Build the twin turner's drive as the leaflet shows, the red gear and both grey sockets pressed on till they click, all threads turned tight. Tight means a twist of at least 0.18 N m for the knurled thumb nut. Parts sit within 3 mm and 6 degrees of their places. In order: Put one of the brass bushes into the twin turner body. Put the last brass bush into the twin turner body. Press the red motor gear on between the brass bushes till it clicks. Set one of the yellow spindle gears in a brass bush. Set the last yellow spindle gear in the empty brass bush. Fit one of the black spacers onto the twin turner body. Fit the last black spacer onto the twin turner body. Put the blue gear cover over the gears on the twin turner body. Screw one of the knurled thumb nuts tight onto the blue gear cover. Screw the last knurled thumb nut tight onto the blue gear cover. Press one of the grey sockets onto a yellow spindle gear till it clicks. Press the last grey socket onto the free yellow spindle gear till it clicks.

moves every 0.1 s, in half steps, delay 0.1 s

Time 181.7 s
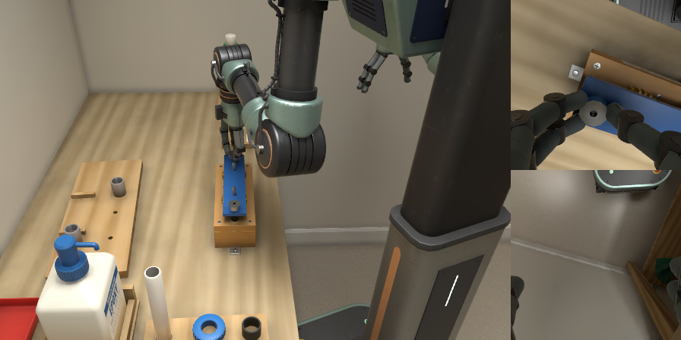C537 R592642545500600500407500463126t500425646i512574647m488574647e617609474 L488660483500600500512500401015t500516645i512485646m488484646e514607408

L497498500500618500500
L497498500502618501500
L497498500502620501500
L497498500500622500500
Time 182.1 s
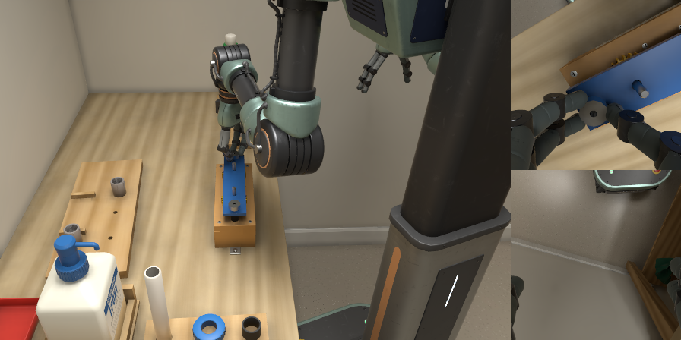C537 R592642545500600500407500463126t500425646i512574647m488574647e617609474 L488660483500600500435501424015t500516645i512485646m488484646e513607408

L499498502500618500500
L499498502500618500500
L500498500502618501500
L502498501502620501500
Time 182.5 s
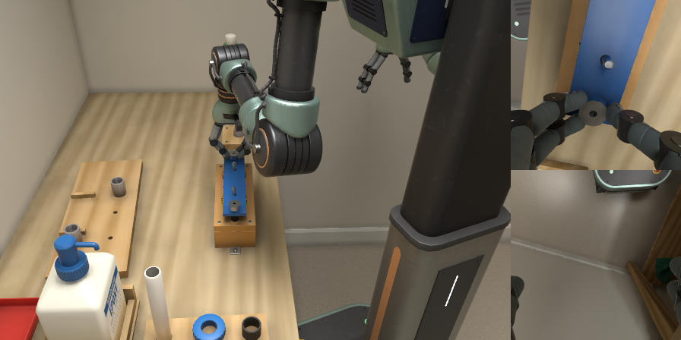C537 R591642545500600500407500463126t500425646i512574647m488574647e617609474 L487661483500600500400500497015t500516645i512484646m488483646e513607408

L502498501500622500500
L502498501500620500500
L503498500500620500500
L503498500502594501500
